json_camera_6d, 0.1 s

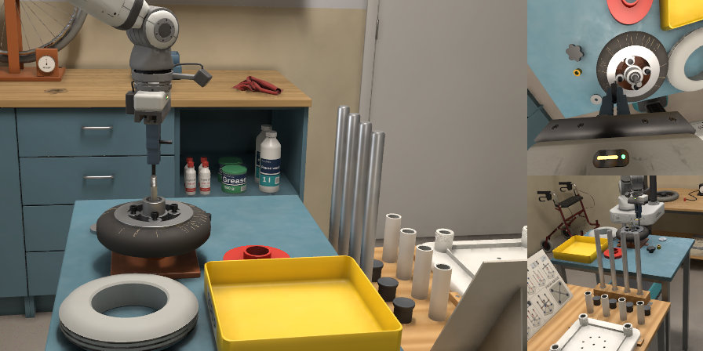R -194 -34 1250, -4 95 30, -1 30 -95, 5. Base. Camera 534, 4 -95 -30
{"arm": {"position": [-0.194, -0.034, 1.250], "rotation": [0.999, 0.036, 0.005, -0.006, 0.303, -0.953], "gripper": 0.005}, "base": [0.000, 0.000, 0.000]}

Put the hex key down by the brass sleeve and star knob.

{"arm": {"position": [-0.191, -0.046, 1.289], "rotation": [0.984, -0.019, 0.179, 0.176, 0.304, -0.936], "gripper": 0.000}, "base": [0.000, 0.000, 0.000]}
